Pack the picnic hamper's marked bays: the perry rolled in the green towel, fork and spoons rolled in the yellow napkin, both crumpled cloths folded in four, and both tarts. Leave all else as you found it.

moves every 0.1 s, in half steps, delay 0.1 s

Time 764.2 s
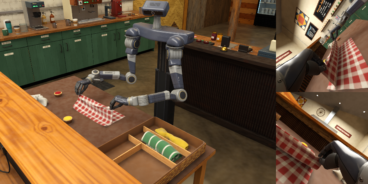C526 R388717679468574440465432435000t515544622i522556626m503554625r487549622l473551610e485708743 L460713622437577505571560463000t517459625i518445627m504452626r487453622l472451609e574700646

R515520516 L517524520
R513520515 L516524518e509508524
R513520515 L515524516
R513520515 L513524515
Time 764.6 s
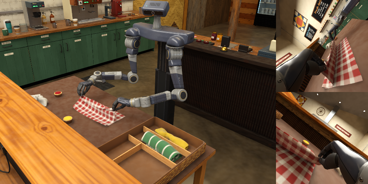C526 R392722683468574441465433435000t515544622i522556626m503554625r487549622l473551610e489708747 L463719627436577502570559460000t517459625i518445627m504452626r487453622l472451609e577704655

R510520514 L513524517
R510520514 L515524516
R513518515 L513524517
R513520515 L513524517
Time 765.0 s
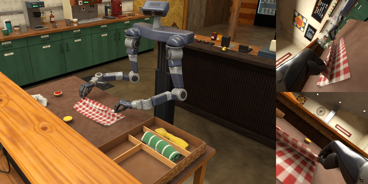C526 R393726685468574441464433435000t515544622i522556626m503554625r487549622l473551610e491709749 L466724629436577502570559460000t517459625i518445627m504452626r487453622l472451609e576705661

R510520514 L513522515
R510518512 L512522511
R510518512 L512522511499502498500
R509516510 L510520512
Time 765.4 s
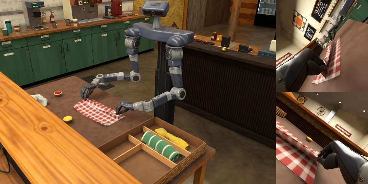C526 R396731688468574441465433435000t515544622i522556626m503554625r487549622l473551610e493708752 L468730632436577502570559460000t517459625i518445627m504452626r487453622l472451609e575707668

R506510506 L507512508
hold
hold
hold
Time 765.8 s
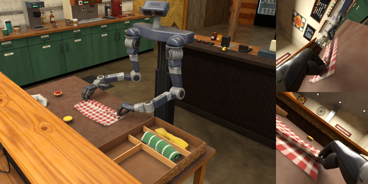C526 R397733689468574441464433435000t515544622i522556626m503554625r487549622l473551610e494708753 L469733634437577502570559459000t517459625i518445627m504452626r487453622l472451609e575707671

hold
hold
R500496500
hold
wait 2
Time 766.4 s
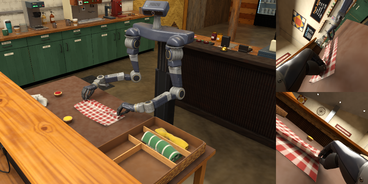C526 R397733689468574441465433435000t515544622i522556626m503554625r487549622l473551610e494708753 L469733634437577502570559459000t517459625i518445627m504452626r487453622l472451609e575707671

hold
R502500499509500495500t503519491i498486494m501495497r500502500l499502500 L504498501496502495500t501478490i501514494m500504497r500498500l499498501
R504500499516500491500t502502498i499499498m501505499r499512501l498511501 L504498501495504489500t499494496i502499499m500492499r499488501l498490502
R504498499520500490500t501482502i499514500m501513500r499524502l499518501 L504500501495506485500t498514499i502489499m500482500r500479501l499480501
R504498499520500490500t500475502i500518500m500517500r500523500l500520500 L504498499495508485500t498521500i502483500m500478501r500479500l500478500
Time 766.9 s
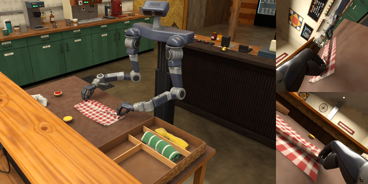C526 R397733689472580447462440430000t515543622i521558625m504558625r487556622l471557610e494708752 L470733634441581502572554456000t517458624i520443626m504447625r487445622l471445610e575707669

R502498499520500490500t499476502i500517500m500516500l501512499 L502498501495508485500t499522500i501484499m500483500r501487499l501486499
R502498501520500490500t500488500i500508499m500509500l501508499 L502500501495506485500t500511500i500491499r501493499l501492499e509488455
R502498501519500488500t500496500i500502500l501506499 L504498501493506485500i500498499
R504500499519500488500 L504498501493506485500
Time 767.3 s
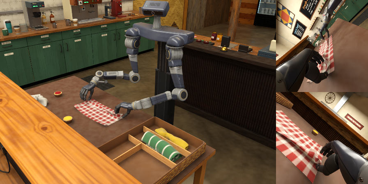C526 R398734690479589461457455421041t515519624i521575625m504575625r487575622l472575610e491709750 L471733634452587501576543450037t515479624i521427625m504427625r488427622l472426609e578705659

R504500499520500490500 L504498501495508485500
R504500499520502490500 L504500499495508485500
R504500499521504487500 L503500497495508485500
R504500499521504487500 L504500499495508485500
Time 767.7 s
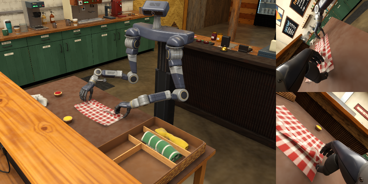C526 R398734690487596476453472416042t515518624i521575626m504575625r487576622l472578609e488709746 L472733633462593500577531444038t515480624i521427625m504427625r488427622l472424609e578702651

R504498499520502490500 L506498498495508485500
R506498500520502490500 L506498500496506487500
R517500514512502492500 L509498503497506489500
R527498527505502496500 L516498510498506492500
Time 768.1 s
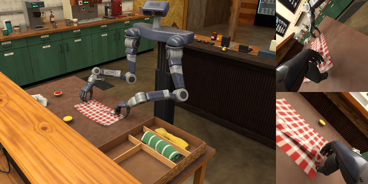C526 R400734690494599490450489414042t515518624i521575626m504575625r487576622l472578609e483708741 L473733633473596499577521439038t515480624i521427625m504427625r488427622l472424609e576698643

R534498536504502499500 L517498514498504494500
R536498535504502499500 L517498514498504494500
R533500534 L518498511496504493500
R533500532501502498500 L517498509496506493500
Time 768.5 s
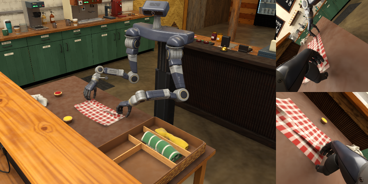C526 R407734698496600494448492415042t515518624i521575626m504575625r487576622l472578609e489709747 L477733635478598498575516436038t515480624i521427625m504427625r488427622l472424609e577698642

R533500534503504497500 L516498512498506494500
R531500532 L514498512498504494500
R520500519 L509498508
L505500503
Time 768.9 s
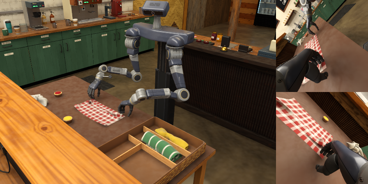C526 R414735704497600495447494416042t515518624i521575626m504575625r487576622l472578609e495708755 L480733637483598497574511433038t515480624i521427625m504427625r488427622l472424609e578697642

hold
hold
hold
hold
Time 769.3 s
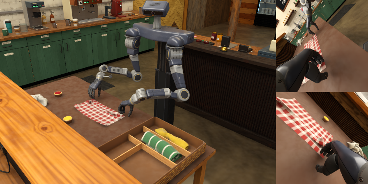C526 R414735704497600495447494416042t515518624i521575626m504575625r487576622l472578609e496708755 L480733637483598497574511433038t515480624i521427625m504427625r488427622l472424609e578697642

R501498504 L501498504
R501500504
hold
hold
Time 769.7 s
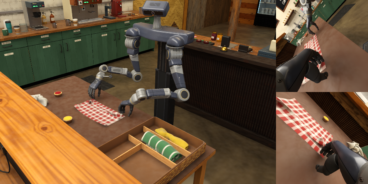C526 R414735705497600495447494416042t515518624i521575626m504575625r487576622l472578609e496708755 L480733637483598497574511433038t515480624i521427625m504427625r488427622l472424609e578697642

hold
R499482498504500499500t500492500i500508500m500508500r500508500l500508500 L502484499501502496500t500508500i500491500m500491500r500491500l500491500
R496466493505498496500t500490500i500510500m500510500r500511500 L504472499502502493500
R493460490505498496500l501506500 L504468499502500493500t500507500e495480470
R491462490505498496500m500504500 L501470498502500491500
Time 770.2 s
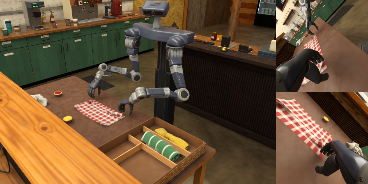C526 R413731704498600497447497415055t515512624i521582626m504582625r487582622l472585609e493708752 L481730637485599498573509433050t515485624i521420625m504420625r488420622l472417610e577696639

R486474481505498496500l500502500 L482476497502500491500
R481488472505498496500 L461484497502500493500
R479494467505498496500 L449488497501500496500
R479494467506498498500 L447488497501500496500
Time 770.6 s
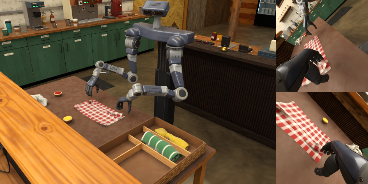C526 R410725699502600502448503414062t515508624i521585626m504586625r487586622l473588609e484708741 L475725636492600499574505433055t515488624i521418625m504418625r488418622l472416609e568689630

R479492467504498499500e472490456 L449488499502500493500
R479492467503496497500 L451486498
R481494466505496496500 L451486496501500496500
R481494470 L449490497501500496500
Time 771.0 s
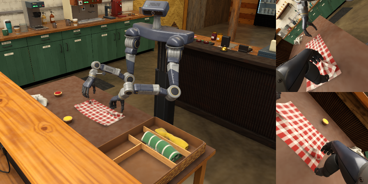C526 R405724692503600505450506413062t515508624i521585626m504586625r487586622l473588609e479706734 L465723636496600501574503433055t515488624i521418625m504418625r488418622l472416609e559685625

R485502477502500499500 L448498499501500498500
R491510484 L450510501
R494514487 L451514502
R494512487 L451512502
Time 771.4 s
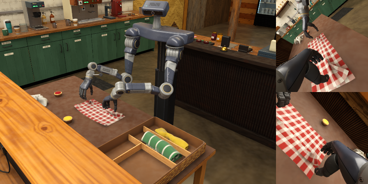C526 R402725686505600508451509413062t515508624i521585626m504586625r487586622l473588609e475704729 L453723635499600502574502433055t515488624i521418625m504418625r488418622l472416609e546680624

R494512487 L450512501
R495514489 L454514499
R498516494 L471512500
R500516500 L488510502
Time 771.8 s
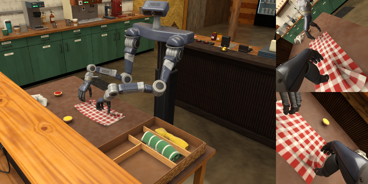C526 R400729683505600508451509413062t515508624i521585626m504586625r487586622l473588609e474704729 L441726635499600502574502433055t515488624i521418625m504418625r488418622l472416609e534676626

R502516501 L498510501
R502516501 L501510502
R502516501 L498510501
R502514499 L496508501
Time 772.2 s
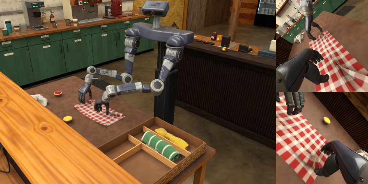C526 R400732683504600508451509413062t515508624i521585626m504586625r487586622l473588609e475704730 L440729635499600502574502433055t515488624i521418625m504418625r488418622l472416609e533676627

R502508499 L498504501
R502502501
L502498501
hold
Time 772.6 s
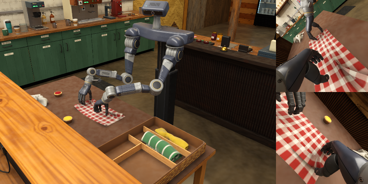C526 R400735683505600508451509413062t515508624i521585626m504586625r487586622l473588609e476705730 L439730635499600502574502433055t515488624i521418625m504418625r488418622l472416609e532676628

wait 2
R504498505t500509500i500492500m500492500r500492500l500491500
R507498508t500513500i500489500m500488500r500488500l500488500
R507498510t500512500i500489500m500488500r500488499l500489500
R507498510t500510500i500487500m500488500r500487499l500489500
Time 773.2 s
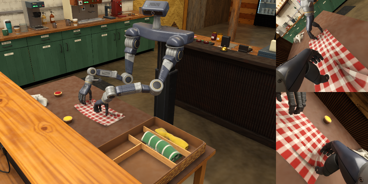C526 R400735684504600507451509413044t515518624i521576626m504576625r487577622l473578609e476705731 L439730635499600502574502433055t515488624i521418625m504418625r488418622l472416609e532676628

R507498510t500509500i500487500m500488500r500487500l500489500
R505498511t500509500i500493500m500489500r500489500l500490500
R505496509t500509500i500494500m500494500r500495500
R504494507497500503500t500504500r500498500
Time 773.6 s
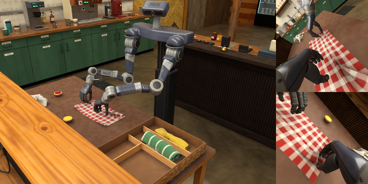C526 R401734686504600507451509413019t515529624i521564626m504562626r487562622l472565609e477706733 L439730635499600502574502433055t515488624i521418625m504418625r488418622l472416609e532676628

R504494507r500498500l500498500
R504492507496500501500t501508498i500493498m500495499r500492500l500492500
R504494507496500501500t500502500i500500499m500499500r501500500l500500499
R504494507497500503500l500502500
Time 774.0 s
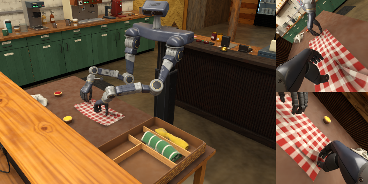C526 R402733687503600505451506413011t515533624i521559626m504560625r487559622l472561610e478706734 L439730635499600502574502433055t515488624i521418625m504418625r488418622l472416609e532676628

R506492505m500502500r500504500
R506494505496500501500
R504494505496500501500t500499500
R504494507497500503500
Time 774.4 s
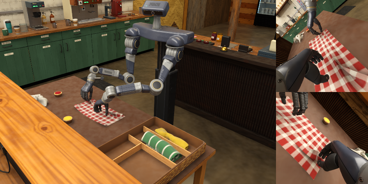C526 R403732688502600503451503413011t515534624i521560625m504560625r487561622l472563610e480707735 L439730635499600502574502433055t515488624i521418625m504418625r488418622l472416609e532676628

R504494507
R504494505496500501500
hold
hold
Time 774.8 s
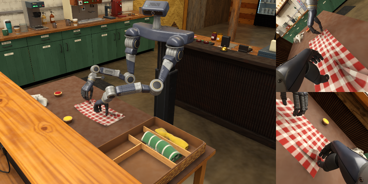C526 R403731689500600500451500413012t515533624i521561625m504560625r487561622l472563610e481707737 L439730635499600502574502433055t515488624i521418625m504418625r488418622l472416609e532676628

R502498501
hold
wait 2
R502494499500512500500t500491500i500509500m500509500r500509500l501508500
R503490495500526500500t500489500i500511500m500511500r500510500l501509500
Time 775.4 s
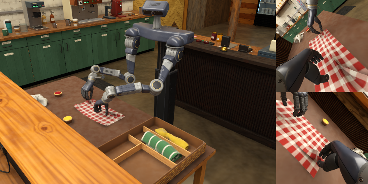C526 R403731689500600500449500414013t515533624i521561625m504561625r487562622l472563610e481707737 L439730635499600502574502433055t515488624i521418625m504418625r488418622l472416609e532676628

R505488494500530500500r500509500l500509500
R505488494501530502500
R503488495501530502500
R503488495500530500500
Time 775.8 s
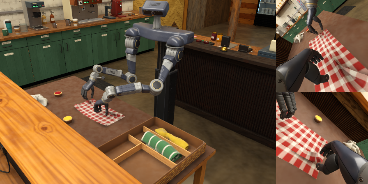C526 R403729688500600500431500428034t515522624i521571625m504571625r487572622l472573610e483707739 L439730635499600502574502433055t515488624i521418625m504418625r488418622l472416609e532676628

R503494495500530500500
R505500494500528500500
R505500496500528500500
R503500497500530500500
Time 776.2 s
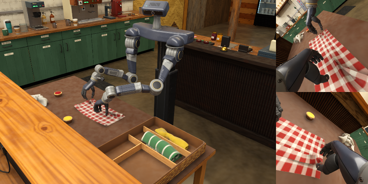C526 R404728687500600500416500445034t515522624i521571625m504571625r487572622l472574610e485708740 L439730635499600502574502433055t515488624i521418625m504418625r488418622l472416609e532676628

R503500495500530500500
R503502495500530500500
R505502496500530500500
R505500496500530500500
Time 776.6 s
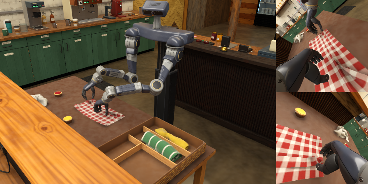C526 R404728686500600500406500466034t515522624i521572625m504571625r487572622l472574610e485708739 L439730635499600502574502433055t515488624i521418625m504418625r488418622l472416609e532676628

R503500497500530500500
R503502495500530500500
R503502495500530500500
R505502496500526500500
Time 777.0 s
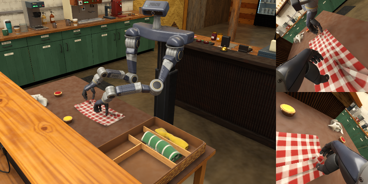C526 R404729685500600500401500489034t515522624i521572625m504571625r487572622l472574610e485707737 L439730635499600502574502433055t515488624i521418625m504418625r488418622l472416609e532676628

R504510499500516500500
R502520499
R502524501
R502522501
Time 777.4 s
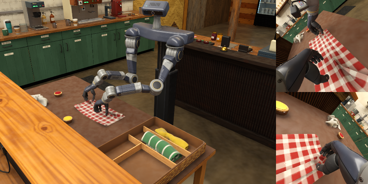C526 R405732684500600500400500499034t515522624i521572625m504571625r487572622l472574610e485707736 L439730635499600502574502433055t515488624i521418625m504418625r488418622l472416609e532676628

R502512501
hold
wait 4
R500498500
hold
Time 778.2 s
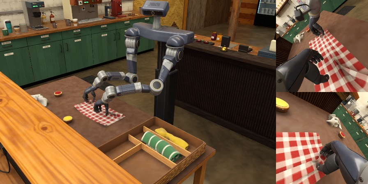C526 R405734684500600500400500499034t515522624i521572625m504571625r487572622l472574610e486707737 L439730635499600502574502433055t515488624i521418625m504418625r488418622l472416609e532676628

hold
hold
Rt500506500i500496500m500495500r500494500l500496499
hold
Rt500506500m500495500r500494500l500495500
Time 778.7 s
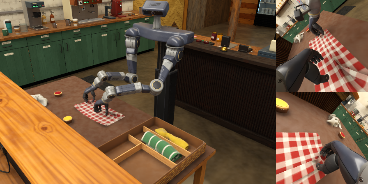C526 R405734684500600500400500499027t515526624i521569625m504568625r487568622l472570609e486707737 L439730635499600502574502433055t515488624i521418625m504418625r488418622l472416609e532676628

Rt500505500i500496500m500495500r500494500l500495500
Rt500504500m500495500r500494500l500495500
Rt500504500i500496500m500495500r500494500l501495500
Rt500504500i500496500m500495500r500494500l501495500
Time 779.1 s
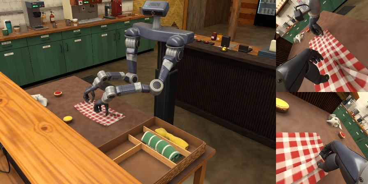C526 R405734684500600500400500499017t515531624i521565625m504562625r487562622l472565609e486707737 L439730635499600502574502433055t515488624i521418625m504418625r488418622l472416609e532676628

Rt500504500i500496500m500495500r500494500l500495500
Rt500504500i500496500m500495500r500494500l500495500
Rt500505500i500496500m500495500r500494499l500495500
Rt500505500i500496500m500495500r500494499l500495500
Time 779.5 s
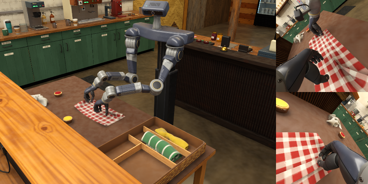C526 R405734684500600500400500499006t515537624i521559625m504555625r487553622l472558609e486707737 L439730635499600502574502433055t515488624i521418625m504418625r488418622l472416609e532676628

Rt500505500i500496500m500495500r500494500l500495500
Rt500505500i500496500m500495500l500495500
Rt500506500i500495500m500494500l500495500
Rt500507499i500494500l500496500
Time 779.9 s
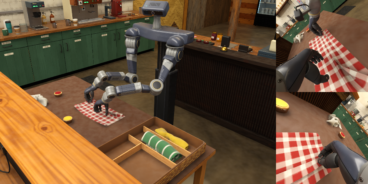C526 R405734684500600500400500499000t515539626i521556626m504551627r487547622l472551609e486707737 L439730635499600502574502433055t515488624i521418625m504418625r488418622l472416609e532676628

Rt500503498i500493499
Rt500504498i500491498
Rt500510497i499495498m500495497
Rt501519495i499493497m500494497
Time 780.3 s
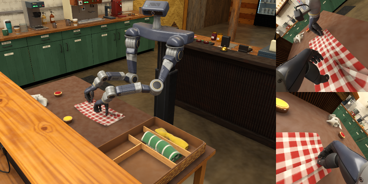C526 R405734684500600500400500499000t515536626i522552626m504549627r487547622l472549609e486707737 L439730635499600502574502433055t515488624i521418625m504418625r488418622l472416609e532676628

Rt502527491i498490496m501493496
Rt502528489i499489495m501491495
Rt502528490
hold
